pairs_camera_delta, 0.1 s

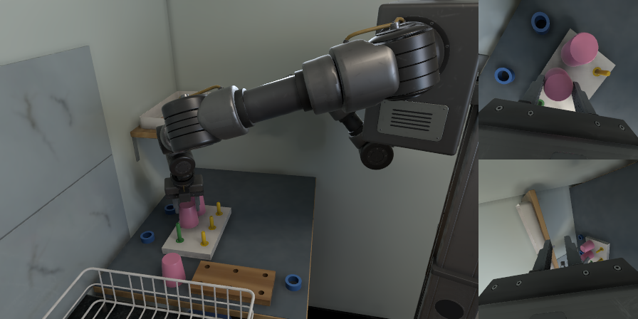R 101 -190 1203, -83 39 41, 51 81 27, 25. L -163 151 1079, -1 74 68, 99 -10 12, 53. Base. Camera 1531, -3 -90 -44

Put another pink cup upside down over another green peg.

R: position x=+0 y=+0 z=+0 | L: position x=+0 y=+3 z=+1 rotation rx=+0.0 ry=-0.1 rz=+0.0 grip=-5 | base forward=+0 left=+0 turn_left=+0.0
